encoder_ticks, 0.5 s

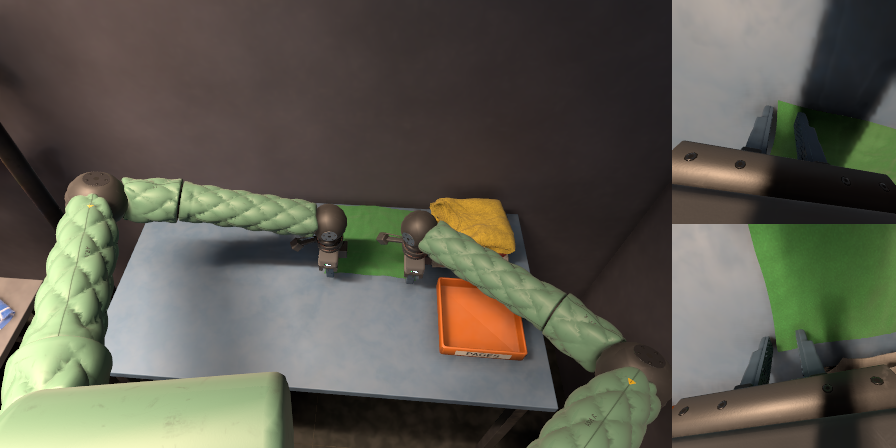R joints 69 37 -86 98 70 -82 -40, 789 -113 19, 5 1 -100, 98 21 6, 30. L joints 82 36 -104 103 76 -73 -7, 745 97 18, 5 1 -100, 98 21 5, 28. Torso joints 681. Base. Camera 58 -144 1097, 60 20 -77, 30 -95 -1
2838,2464,1075,3161,2840,1113,1590,30,2986,2455,864,3222,2910,1217,1968,28,681,0,0,2048

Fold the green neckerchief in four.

2834,2461,1074,3155,2836,1118,1587,30,2980,2453,863,3217,2906,1221,1966,28,681,0,0,2048
